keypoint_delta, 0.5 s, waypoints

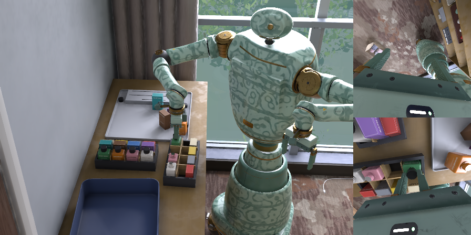R -2 1243 1662, -1 100 0, 3 0 100, 26. L 457 1135 1361, 0 100 0, -65 0 76, 110. Base. Camera 1352, 0 57 82, 100 0 0

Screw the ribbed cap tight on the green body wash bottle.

R499503500491500490511500509 L500500500 B500500500
